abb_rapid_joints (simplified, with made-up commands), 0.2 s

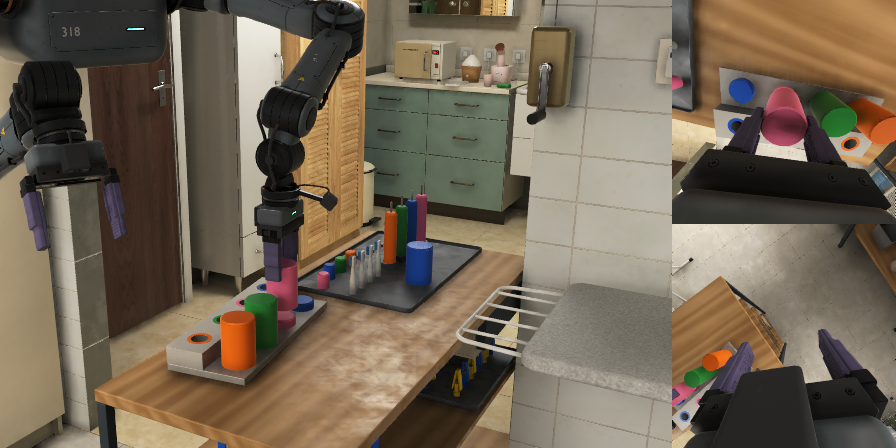R joints 7 10 -3 120 17 -101 -3, 507 -302 294, 44 -10 -89, -15 -99 3, 94. L joints 76 23 -109 89 -65 -12 -1, 446 109 124, 0 0 -100, 39 -92 0, 57. Torso joints 758. Camera 1459 -793 619, -67 69 -29, 72 70 1
T_ROB_R: MoveAbsJ [6.7,10.4,-3.3,120.2,16.7,-101.1,-2.6], v10, fine, tool0;
T_ROB_R: g_MoveTo 94.0;
T_ROB_L: MoveAbsJ [76.1,22.7,-109.3,89.1,-64.9,-12.3,-1.3], v10, fine, tool0;
T_ROB_L: g_MoveTo 56.5;
Set_torso [757.6];

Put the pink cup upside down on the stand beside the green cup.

T_ROB_L: MoveAbsJ [75.2,22.3,-109.6,87.9,-64.0,-12.6,-2.2], v50, fine, tool0;
T_ROB_L: g_MoveTo 53.6;
